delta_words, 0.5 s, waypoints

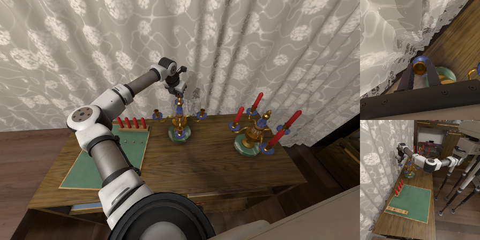R -5 458 627, 22 91 34, 87 -2 -49, 25. Base. Camera 1444, 0 73 69, 100 0 0

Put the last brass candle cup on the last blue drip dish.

R down 4 tipaway 0 close 25 B500500500
